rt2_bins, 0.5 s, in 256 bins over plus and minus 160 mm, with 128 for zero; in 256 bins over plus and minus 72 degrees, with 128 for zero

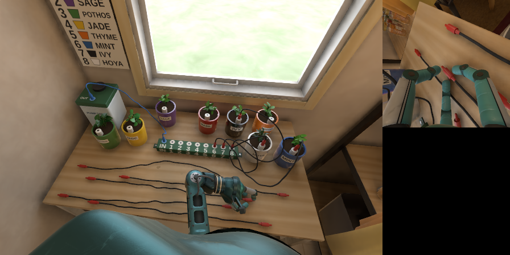R 407 38 21, 40 -56 -72, -42 59 -69, 29, tips 0 -22 152, 20 11 152, -21 12 152. Base. Head 41 52. Camera 83 50 764, 47 41 -78, 66 -75 0

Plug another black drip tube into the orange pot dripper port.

0 128 128 128 128 128 128 223 128 132 128 121 125 126 136 123 126 128 128 128 128 128
